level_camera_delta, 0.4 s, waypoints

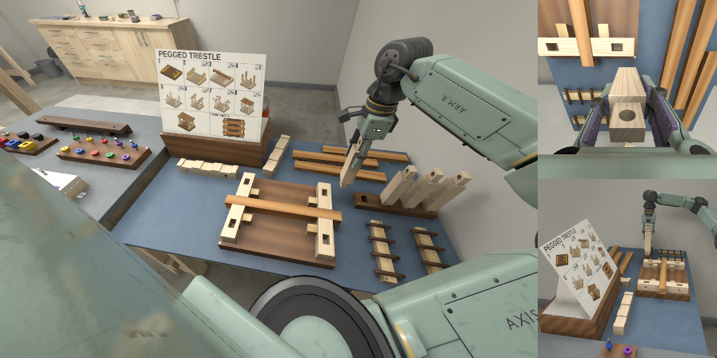R 254 352 393, 1 100 0, 18 0 98, 39. Base. Head 31 49. Camera 574, 0 75 66, 100 0 0

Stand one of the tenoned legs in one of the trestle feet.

R342479516500500501489 B500500500
